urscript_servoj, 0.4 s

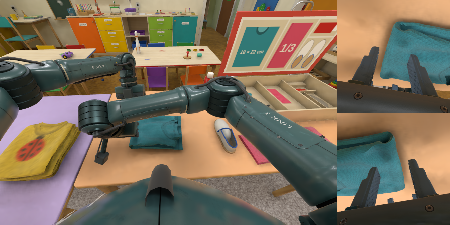R joints 83 -11 -92 93 -119 99 102, 384 131 60, 41 -7 -91, 2 100 -6, 44. L joints 93 21 -104 64 -63 95 -141, 496 126 61, -41 -6 -91, -2 -100 8, 44. Torso joints 255. Base. Head -3 45. Camera 110 -4 445, 71 -4 -71, -5 -100 0
servoj([1.4569, -0.1876, -1.6083, 1.6147, -2.0807, 1.7215, 1.7845]) # right
rq_move(153) # right
servoj([1.6297, 0.3606, -1.8238, 1.1096, -1.0950, 1.6639, -2.4671]) # left
rq_move(154) # left
set_torso([0.255])
set_base([0.000, 0.000, 0.0000])
set_head([-0.0509, 0.7870])

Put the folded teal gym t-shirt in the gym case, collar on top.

servoj([1.4210, -0.1727, -1.6540, 1.6259, -2.1163, 1.6889, 1.8019]) # right
servoj([1.5860, 0.3382, -1.8323, 1.0868, -1.1173, 1.6309, -2.4829]) # left
set_base([0.000, 0.000, 0.0001])
set_head([-0.0491, 0.7867])
